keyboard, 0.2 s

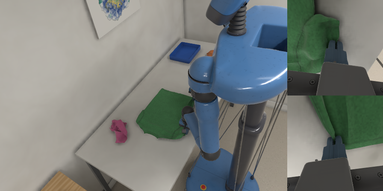R 208 1272 1253, -6 100 4, -84 -8 53, 3. L 97 1272 941, -6 100 4, 84 8 -54, 2. Base. Camera 2086, -11 68 73, 99 16 0

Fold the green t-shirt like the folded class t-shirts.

R> x3 L> x2
